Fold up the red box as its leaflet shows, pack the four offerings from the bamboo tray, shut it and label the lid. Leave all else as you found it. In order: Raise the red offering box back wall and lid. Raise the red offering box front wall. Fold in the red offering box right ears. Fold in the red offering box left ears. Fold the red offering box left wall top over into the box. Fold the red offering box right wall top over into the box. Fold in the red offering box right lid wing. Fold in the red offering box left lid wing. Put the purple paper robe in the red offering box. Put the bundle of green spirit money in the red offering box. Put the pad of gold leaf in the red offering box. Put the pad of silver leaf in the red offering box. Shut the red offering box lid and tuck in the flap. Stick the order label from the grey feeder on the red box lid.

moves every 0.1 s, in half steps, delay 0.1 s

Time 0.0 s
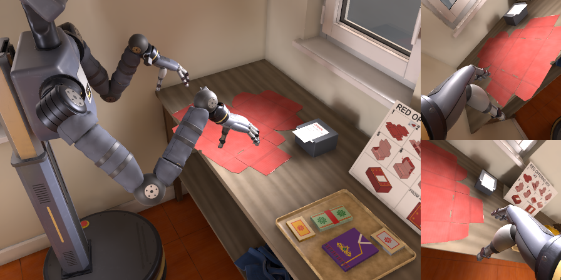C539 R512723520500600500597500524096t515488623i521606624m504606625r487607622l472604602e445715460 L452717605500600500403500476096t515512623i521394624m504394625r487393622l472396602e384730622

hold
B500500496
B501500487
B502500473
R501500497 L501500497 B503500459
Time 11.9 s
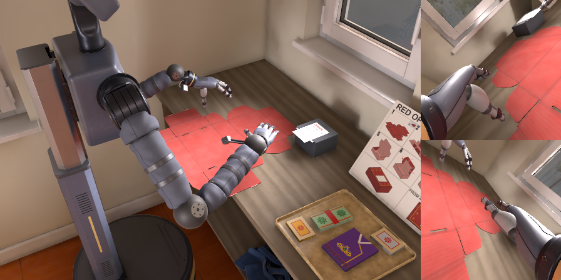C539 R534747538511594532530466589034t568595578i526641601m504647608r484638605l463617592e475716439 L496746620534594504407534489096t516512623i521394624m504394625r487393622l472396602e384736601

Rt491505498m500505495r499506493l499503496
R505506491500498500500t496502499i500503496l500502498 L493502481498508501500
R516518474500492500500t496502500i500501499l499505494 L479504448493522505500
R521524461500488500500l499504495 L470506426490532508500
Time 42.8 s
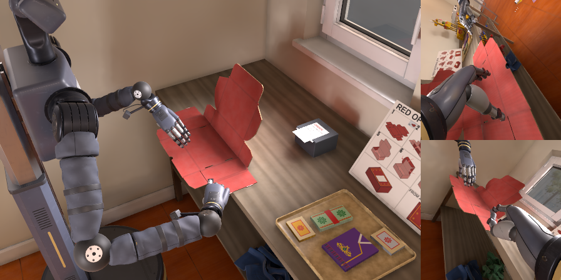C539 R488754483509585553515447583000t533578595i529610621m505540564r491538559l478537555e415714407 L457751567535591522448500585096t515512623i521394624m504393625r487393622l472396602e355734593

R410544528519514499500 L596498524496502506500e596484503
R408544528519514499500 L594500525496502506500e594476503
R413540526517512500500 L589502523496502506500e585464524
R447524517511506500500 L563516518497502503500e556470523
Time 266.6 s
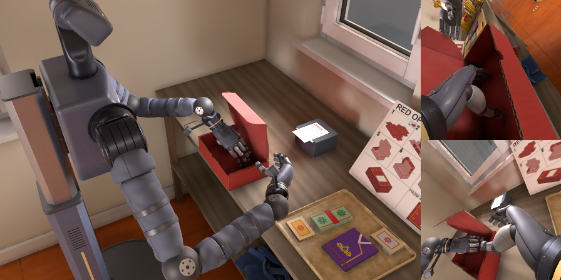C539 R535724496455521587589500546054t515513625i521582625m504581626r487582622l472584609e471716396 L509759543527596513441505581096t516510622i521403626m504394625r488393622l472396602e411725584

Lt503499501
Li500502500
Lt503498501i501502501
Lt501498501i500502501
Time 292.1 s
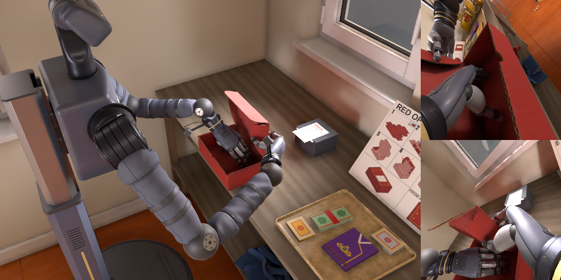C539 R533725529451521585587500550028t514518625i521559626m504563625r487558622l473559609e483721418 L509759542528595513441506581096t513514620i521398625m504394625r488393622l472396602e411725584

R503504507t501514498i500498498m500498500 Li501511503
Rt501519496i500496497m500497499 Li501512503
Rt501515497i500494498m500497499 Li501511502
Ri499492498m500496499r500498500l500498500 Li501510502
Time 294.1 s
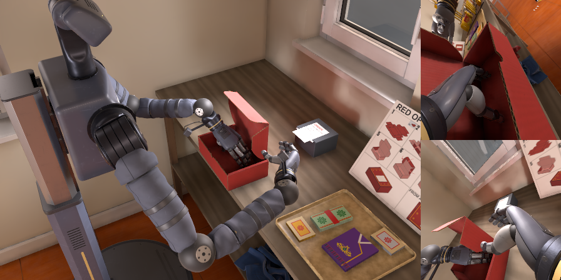C539 R541721507452521585587500550055t515512624i521582625m504581625r488582622l472584609e480717406 L509759542527595513441506581096t513514620i521398625m504394625r488393622l472396602e411725584

Li502510502
Lt505494502
Lt503494502
hold
hold
Li501511502
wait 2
Lt505494502i501511503
Lt503494502i501512503
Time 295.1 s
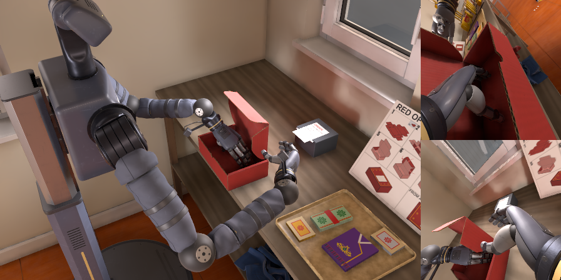C539 R541721507452521585587500550054t515512624i521582625m504581625r488582622l472584609e480717406 L509759542528595513441506581096t513514620i521399625m504394625r488393622l472396602e411725584

Li502511502
Lt504494502i502510502
hold
hold
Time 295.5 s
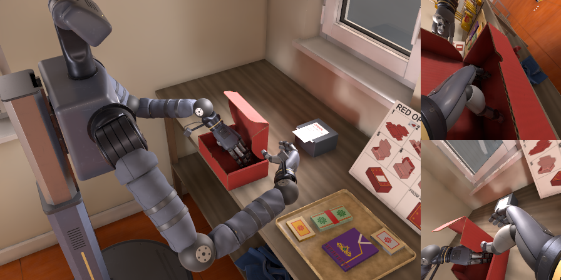C539 R541721507452521585587500550054t515512624i521582625m504581625r488582622l472584609e480717406 L509759542528595513441506581096t513514620i521399625m504394625r488393622l472396602e411725584

Lt505494502
Lt503494502
hold
hold
Li501510502
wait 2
Lt504494502
Lt506494502i501511502
hold
Lt505494503
Li501510502
Lt503493502
Lt505494502
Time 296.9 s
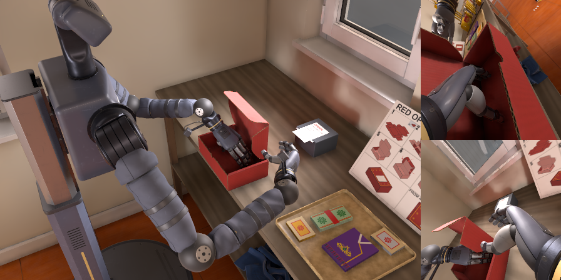C539 R541721507452521585587500550054t515512624i521582625m504581625r488582622l472584609e480717406 L509759542527595513441506581096t514515621i521399625m504394625r488393622l472396602e411725584

hold
Lt504494502
Lt505494502
Lt503494502
hold
Lt505494502
hold
Lt501493502i502510502
Lt505494502
Lt501493502
hold
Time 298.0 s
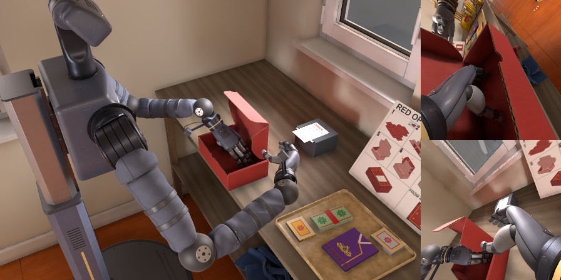C539 R541721507452521585587500550054t515512624i521582625m504581625r488582622l472584609e480717406 L509759542528595513441506581096t513514620i521398625m504394625r488393622l472396602e411725584

Lt505494502
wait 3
Lt505494503
hold
hold
Lt501493502
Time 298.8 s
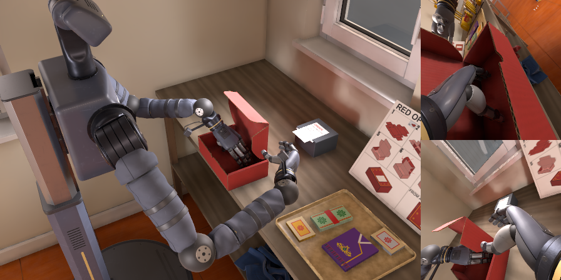C539 R541721507452521585587500550054t515512624i521582625m504581625r488582622l472584609e480717406 L509759542527595513441506581096t514515621i521399625m504394625r488393622l472396602e411725584

Lt505494502
Lt503494502
Lt501493502
R503502501498498501500t500498500i500502500m500503500r500502500l500502500 L495522509t504489504i501512503m500503500r500502500l500502501
R486500486485488489500t500489500i500511500m500511500r500511500l501506499 L484490504506504500500t502481504i500515501m500512500r500511500l500508504
R466496468470476473500t500483500i500517500m500518500r500517500l501512497e521450451 L474448500511510496500i500514500m500513500r500512500
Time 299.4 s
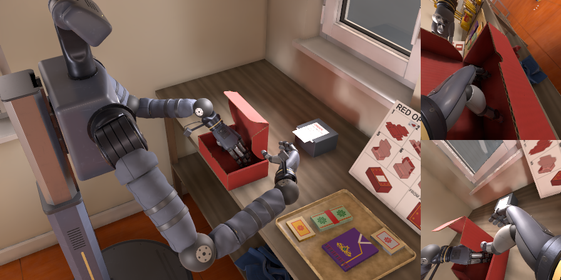C539 R541722507450522584586500551057t515511624i521583625m504583625r488583622l472586609e481717406 L509759542527595514441505581096t513512622i521400626m504396625r488395622l472397603e411725584

R453492458460468464500t500485500i500514500 L467412494512512491500m500512500r500511500
R448490456457466463500 L463398493512510491500t500493499i500507499m500512500r500511500l500505502
R448492461459464463500l499504498 L455412518498498505500t500492499i500505500m500512500r500512500l500512503
R449494469463464461500 L448432553481480523500t500496499i500505500m500505500r500510500l500512503
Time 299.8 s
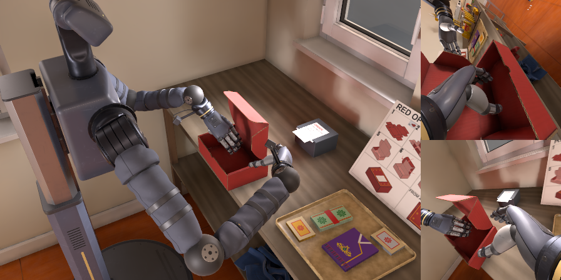C539 R530721497444558559571497570089t515494624i521599625m504599625r488599622l473597606e485705395 L501741542533593519447501585065t515493624i521416625m504412625r488410622l472406607e410722589

R448500489467462460500r500501500 L445450578469468536500t500499500i500501500r500505500
R446502504471460455500 L442462588464464540500t500489500i500506500m500502500r500502500
R447502517477460453500 L447468588460462540500t500499500i500501500m500502500e460480533
R447504523481460454500 L455472587459462538500t500493500i500503500e461484526
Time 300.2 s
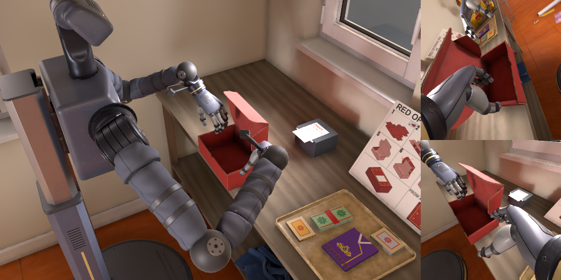C539 R519722494455585527547497588090t515494624i521599625m504599625r488600622l473597606e489697392 L488731558506600501428503570052t515486624i521421625m504417625r488417622l472416610e404717598

R447508528484458455500 L471476585455462533500t500503500i500497500m500501500
R447510530484458455500 L490480582453462528500i500498500
R452514543487458451500 L503484578451462522500
R460522557491460452500 L511486575450460520500
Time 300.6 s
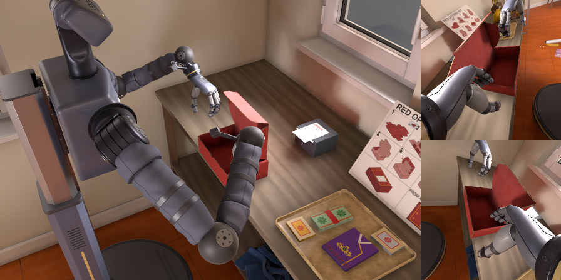C539 R509725499483598506517497599090t515494624i521599625m504599625r488600622l473597606e494697397 L483726574488593466411505545053t515487624i521419625m504418625r488418622l472416610e396714603

R468532575498460451500 L514488572449460518500
R476538590504460451500 L516490571450460516500
R481544598508458449500 L523496568449460514500
R483550597509460451500 L532502565449460512500
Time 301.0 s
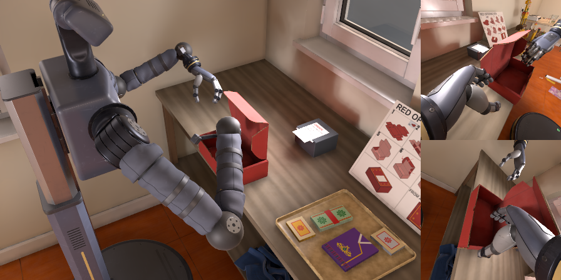C539 R504732517519598505485498599090t515494624i521599625m504599625r488600622l473597606e498705412 L486722589493571430401504514054t515487624i521419625m504418625r488418622l472416610e395714603

R497562583505470464500 L555514556448460506500
R515576565503484480500 L578528544450458499500
R522580545503494492500 L594542536452458493500
R521574526 L599546532454458493500
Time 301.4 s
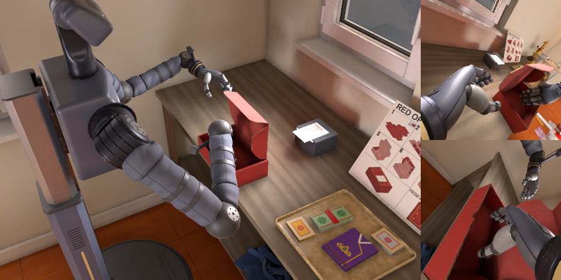C539 R505746534539591513466501594090t515494624i521599625m504599625r488600622l473597606e497712427 L500725600516539409402501483054t515487624i521419625m504418625r488418622l472416610e401717598

R513562510 L569532517468470496500
R505550502 L527514504
R500544500
R497542499
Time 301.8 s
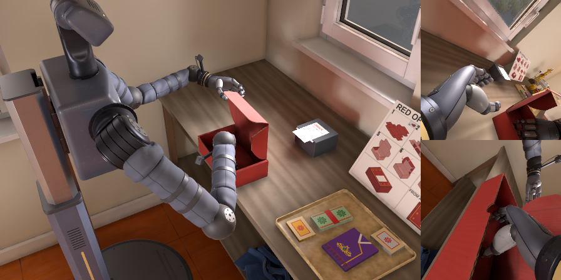C539 R508758537539591514466500594090t515494624i520599625m504599625r488600622l473597606e494716429 L513730603533520408406499466054t515487624i521419625m504418625r488418622l472416610e411720591

R500536496
R502534495
Ri503501501
Rt504502501i504502501
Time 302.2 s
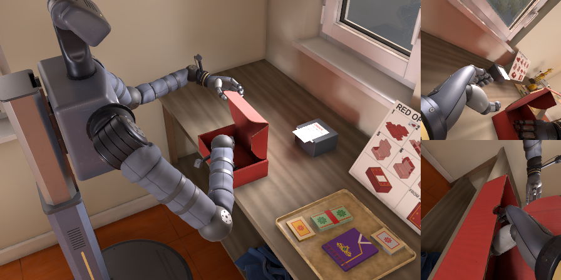C539 R507759537540590517466497594091t512493624i517598625m504599625r488600622l473597606e492717429 L512729602533521408406500466054t515487624i521419625m504418625r488418622l472416610e411720591

Ri505502500
Rt505503501i506503499
Rt506503501i507503499 L506504504
Ri507503500 L509506507
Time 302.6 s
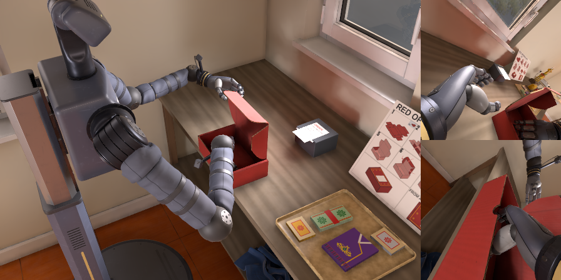C539 R507759537540590517466497594091t512493624i517598625m504600625r488600622l473597606e492717429 L512729602533521408406500466054t515487624i521419625m504418625r488418622l472416610e411720591

Rt507503501i507503500
Rt507504501i508503500
Ri508503500 L506504504
Ri509503500
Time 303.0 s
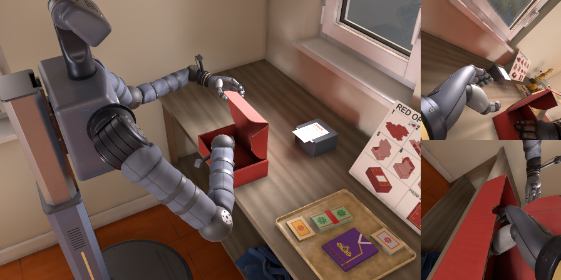C539 R507759537540590517466497594091t514493624i518598625m504600625r488600622l473597606e492717429 L513730603533521408406500466054t515487624i521419625m504418625r488418622l472416610e412720592

Ri509503500
Rt507504501i510503499 L514506486
L532512457
Ri510503499 L537514438
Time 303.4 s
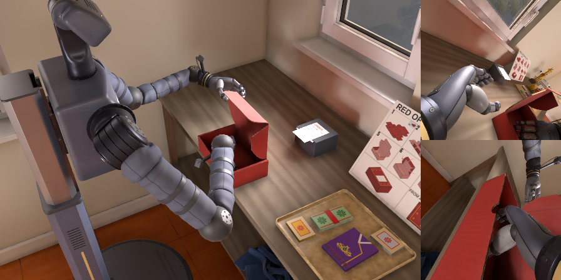C539 R507759537540590517467497594091t515493624i520599626m504600625r488600622l473597606e492717429 L514730600533521408406500466054t515487624i521419625m504418625r488418622l472416610e412720591

Rt506505502 L529512437
R500536494i509503500 L505510448
L474510463
L454510467
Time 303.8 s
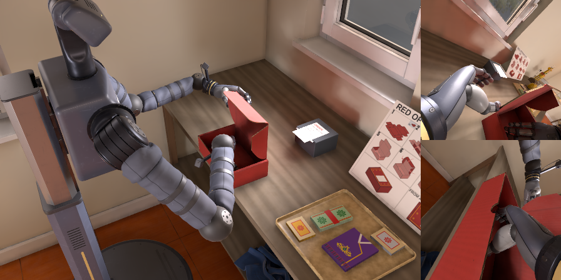C539 R508759537540590517467497594090t516494625i521599626m504600625r488600622l473598606e492717429 L518732588533521408406500466053t515487624i521419625m504418625r488418622l472416610e412724585

L451506464
Rt501503501i503501500m500499501 L464502469t500504500
R500536494492498501500t500507501i501498500m500497500 L485500484t500507501
Rt500511502i500495501m500496501 L499502496t500508501
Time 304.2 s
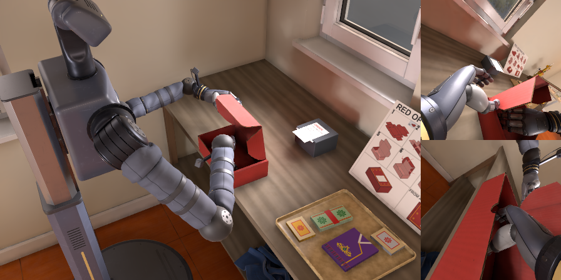C539 R507759537540590517467497594090t515494625i520599626m504599625r488600622l472598606e492717429 L508732581533522408406500466049t515482624i521419625m504418625r488418622l472416610e400729580

Rt501514502i502493501 Lt500508501
Rt502513502i503494501 Lt501508500
Rt502510502i503495501
Rt503507501i504496501m500501499 Lt501507500
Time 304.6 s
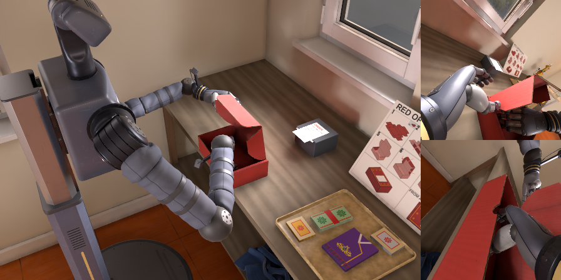C539 R507759537540590517466498594086t511496625i517599625m504596626r488600622l472598606e492717429 L508732581533521408406500466053t515487624i521419625m504418625r488418622l472416610e399730580

Rt504505501i504497501
Rt504503501i504498501m500502500
Rt504502501i504499501m500502500 L501496482
Rm500502500 L497488460t500501500i500503500m500502500r500503500l501501500
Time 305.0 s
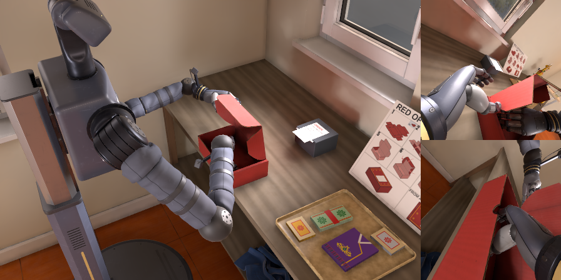C539 R507759537540590517466497594088t511495625i517598625m504597625r488600622l472598606e492717429 L508732580533521408406500466055t515489624i521419625m504418625r488418622l472416610e399730580

Rt503502500i504500500 L505478459t500496500i500505500m500505500r500505500l501504500
Rt503504501i504499500 L522472474i500505500r500505500
Rt504505501i504498501 L528480478t501495500i500505500m500505500r500505500l500503500
Rt504504501i504499501 L522494470t501495500i500505500m500505500r500505500l500503500
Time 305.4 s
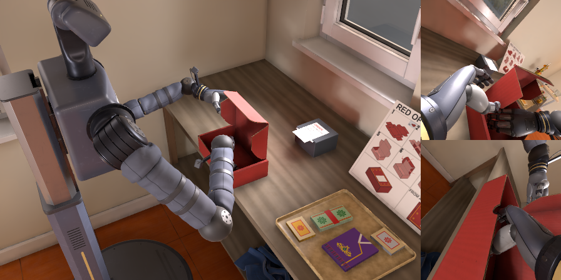C539 R507759537540590517466497594089t511495624i517598625m504598625r488600622l472598606e492717429 L509727573533521408406500466049t514487624i521424625m504423625r488422622l473420610e398731578

Rt504503501 L518502469i500505500m500505500r500505500l500503500
Rt504502501i504500500 L517502474t501495500i500505500m500505500r500506500l500503500
L519502482t502495500i500499500m500505500r500505500l500503500
L517504484t502501500m500505500r500505500l500504500
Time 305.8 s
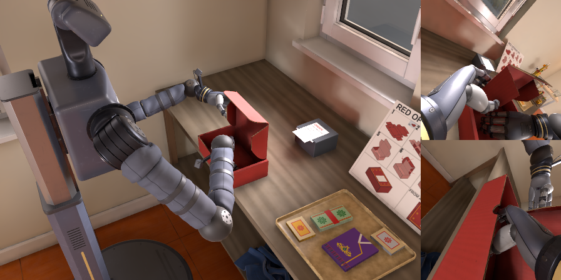C539 R507759537540590517466497594088t511495624i517598625m504598625r488600622l472598606e492717428 L512726566533521408406500466038t513482624i521429625m504429625r488429622l473423610e400731576

L516504487m500505500r500506500
L516504491t502496500i500504500m500500499r500504500l500508500
L515504494t501490499i500507499m500498500r500501500
L515504494t501491499m500499500r500501499
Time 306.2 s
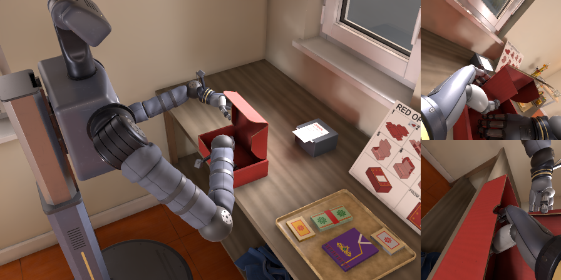C539 R507759537540590517466497594088t511495625i517598625m504598625r488600622l472598606e492717429 L515726564533521408406500467036t514481624i521428625m504432625r488434622l473430610e402732575

L514504497500498500500t501493499i500504499m500501500r500502499l500503500
L514504499t501495500i500503500m500503500r500501500
L513504499t501496500l500502500
L513504501t501496500i500502500m500502500l500502500
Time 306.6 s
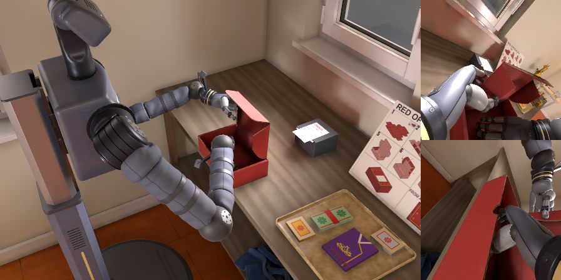C539 R507759537540590517466497594088t511495625i517598625m504598625r488600622l472598606e492717429 L517726563533521408406500466026t515474624i521434625m504433625r488435621l472434610e404732574

L512504502t501495499i500503500m500503500r500501500l500503500
L509504501t501494499i500504500
Lt501493498i500504499m500503499l500503500
Lt501493499i500504499m500503499r500501500
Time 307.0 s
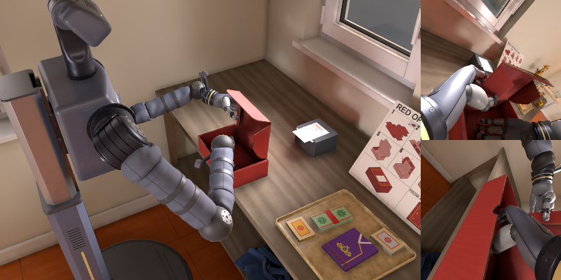C539 R507759537540590517466497594088t511495625i517598625m504598625r488600622l472598606e492717429 L518726562533521408406500466020t515471623i521437625m504436625r488436622l472437610e405731574

Li500504499l500502500
Lt500496499
L514498509t500499500i500501500m500499500
L530492516t500502500i500499500m500498500r500499500l500499500
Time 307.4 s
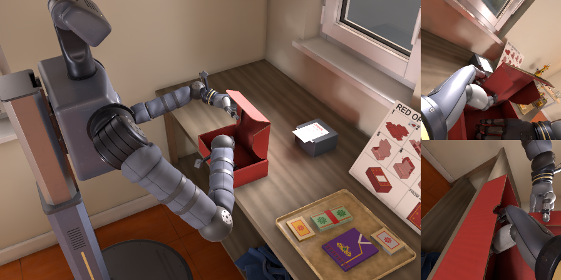C539 R507759537540590517466497594088t511495625i517598625m504598625r488600622l472598606e492717429 L518726562533521408406500466015t515468623i521439624m504438624r488437622l472439610e405731574

L543494522t500503500i500496500m500497500r500497500l500497500
L548502522t501503499i500495500m500496500r500496500l500495500
L548508524t501503499i500494500m500495500r500495500l500494500
L551512525t501509500i500488501m500488501r500487500l500488500
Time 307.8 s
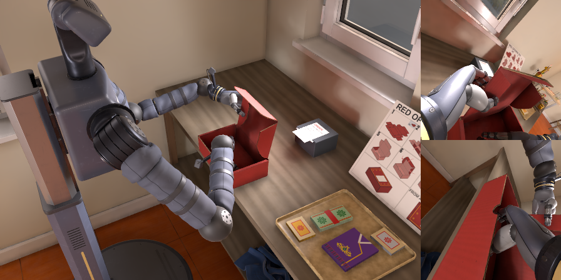C539 R507759537540590517466498594088t511495625i517598625m504598625r488600622l472598606e492717429 L526725566533521408406500466027t514476624i521435624m504434624r488434622l472435610e412729576

L553518524t501513500i500486501m500486501r500485500l500484500e545472516
L551524525t500511500i500488501m500488501l500485500e543470522
L512512519e504490516
L463492504e453516512
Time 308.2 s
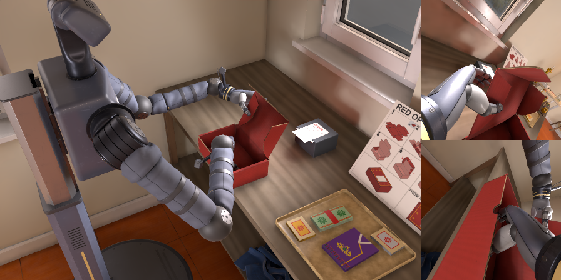C539 R507759537540590517466497594088t511495625i517598625m504598625r488600622l472598606e492717429 L535727570533521408406500466059t518494624i521420626m504420625r488419622l472418610e422723579

L432480497t497497500
L426474499t497496500
L434478524t498495501
L444484555t499495501
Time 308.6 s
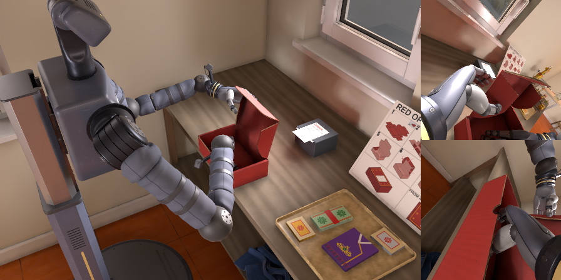C539 R507759537540590517466497594088t511495625i517598625m504598625r488600622l472598606e492717429 L521722570534522408406500465059t514493624i521419626m504419625r488418622l472417610e410727581

L446496575t500497501
L444506585t501497500
L443516590
L445518589
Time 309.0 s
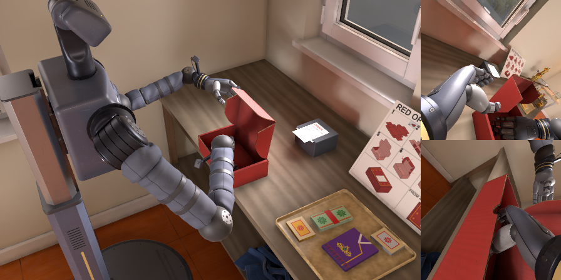C539 R507759537540590517466498594088t511495625i517598625m504598625r488600622l472598606e492717429 L508721586534522408406500465054t514488625i521419626m504419625r488418622l472417610e400725587

L464514560
L486508525
hold
hold
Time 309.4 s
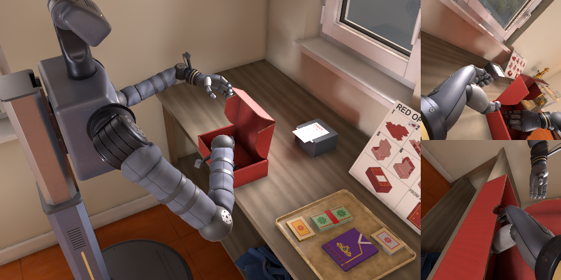C539 R507759537540590517466497594088t511495625i517598625m504598625r488600622l472598606e492717428 L501723596534521408406500466053t515487625i521419626m504419625r488418622l472417610e395724591

hold
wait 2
L506506500
hold
L505504502
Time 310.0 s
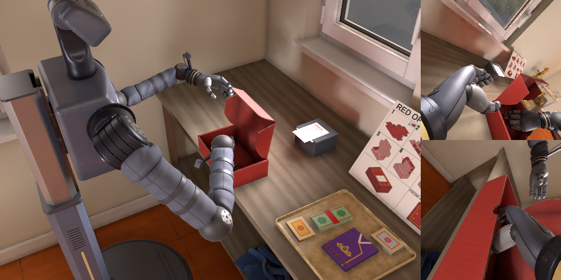C539 R507759537540590517466497594088t511495625i517598625m504598625r488600622l472598606e492717429 L501723596533521408406500466053t515487625i521419626m504419625r488418622l472417610e396724591

hold
hold
R499492487 L474492500523508499500i500501500m500501500r500505500l500504499
R494452479491502504500 L446480494549518498500t501491499i500505499m500502499
R489416478494502502500t502501500 L431472489559520496500t500497500i500503500m500503500r500503500l500501500
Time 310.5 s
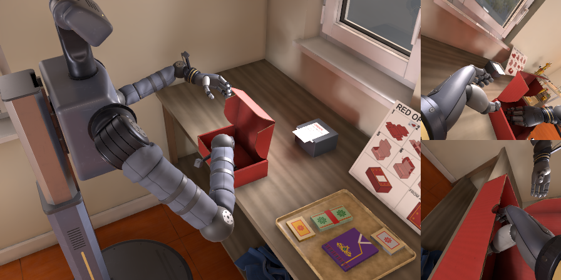C539 R506757535539591515466500594087t514496625i520599625m504598625r488600622l472598606e493717428 L498722596530532410405504470053t515487625i521420626m504419625r488420622l472419609e393723592

R486404471496506501500t500498499i501501500m500501500 L431472484559518496500t501491499i500505500m500503500r500502500l500501500
R488420449499520507500i500501500 L441476483558514498500t500501500i500500501m500500501r500501500
R494458459500520506500 L470488489537508500500t500496500i500503500m500501500
R499490481 L492498497t500503501i500499500m500502500
